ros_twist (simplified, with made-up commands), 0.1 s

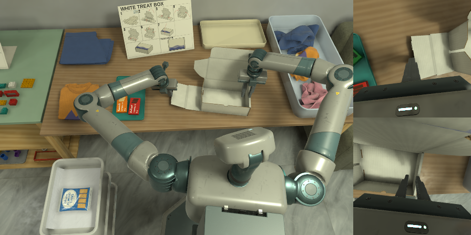R 628 -110 852, 0 -2 -100, -1 -100 2, 25. L 629 288 792, 31 -18 -93, -4 -98 18, 0. Base. Camera -260 169 1981, 53 5 -85, 11 -99 1

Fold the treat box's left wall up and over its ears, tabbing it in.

right_twist: {linear: {x: 0.000, y: 0.000, z: 0.000}, angular: {x: 0.00, y: 0.00, z: 0.00}}
right_gripper: {position: 0.024}
left_twist: {linear: {x: 0.004, y: -0.066, z: 0.119}, angular: {x: -0.64, y: -0.08, z: 0.08}}
left_gripper: {position: 0.000}
cmd_vel: {linear: {x: 0.000, y: 0.000}, angular: {z: 0.00}}
